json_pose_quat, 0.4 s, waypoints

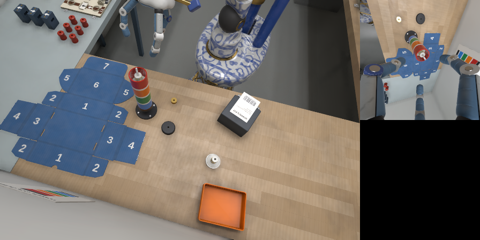R 481 -132 344, 34 -9 -94, 91 -22 35, 84, tips 0 -43 147, 47 27 146, -47 27 147. Base. Camera 797 107 718, -37 -14 -92, -46 88 5
{"arm": {"position": [0.481, -0.132, 0.344], "rotation": [0.143, 0.774, 0.608, 0.106], "gripper": 0.084, "thumb": [0.000, -0.043, 0.147], "index": [0.047, 0.027, 0.146], "middle": [-0.047, 0.027, 0.147]}, "base": [0.000, 0.000, 0.000]}

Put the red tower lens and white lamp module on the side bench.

{"arm": {"position": [0.502, -0.138, 0.248], "rotation": [0.191, 0.782, 0.577, 0.136], "thumb": [0.000, -0.042, 0.146], "index": [0.045, 0.026, 0.146], "middle": [-0.046, 0.027, 0.147]}}
